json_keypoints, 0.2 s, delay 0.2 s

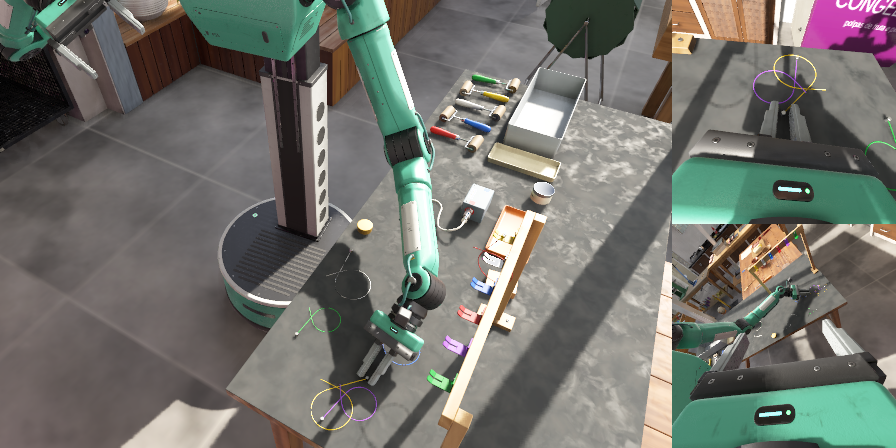R 486 -38 518, 10 88 -47, 89 -29 -35, 110. L 657 544 15, 80 -26 -55, -30 -95 1, 17. Camera 1097 653 945, -63 -26 -73, -39 92 0
{"right": {"points": [474.7, -143.6, 574.9, 428.3, -19.7, 541.3, 544.1, -56.9, 495.5]}, "left": {"points": [561.2, 574.9, 80.7, 651.1, 526.2, 15.1, 662.5, 561.9, 14.9]}}

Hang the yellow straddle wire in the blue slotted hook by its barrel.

{"right": {"points": [474.8, -143.6, 574.9, 428.3, -19.7, 541.3, 544.3, -56.9, 495.6]}, "left": {"points": [561.1, 574.9, 80.6, 653.6, 534.4, 14.9, 659.8, 553.8, 14.8]}}
